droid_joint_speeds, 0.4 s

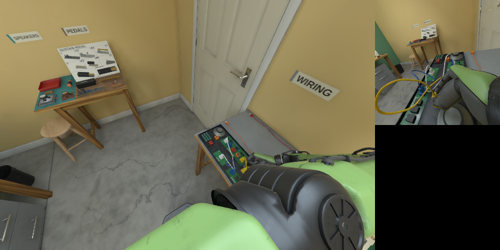R joints -61 68 74 54 97, 171 -432 50, -2 73 -68, 100 -1 -5, 4, tips 16 34 124, 16 60 125, 7 45 62, -10 44 56. Torso joints 773. Base. Head -29 52. Camera 116 -37 720, 55 -30 -78, -48 -88 0

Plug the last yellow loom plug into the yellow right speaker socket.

[0.00, -0.01, -0.01, 0.01, -0.01, 1.00, 0.001, 0.018, -0.007, 0.003, -0.020, -0.009, 0.000, 0.000, 0.000, 0.000, 0.000, 0.000, 0.000, 0.000, 0.000, 0.000, 0.00, 0.00]
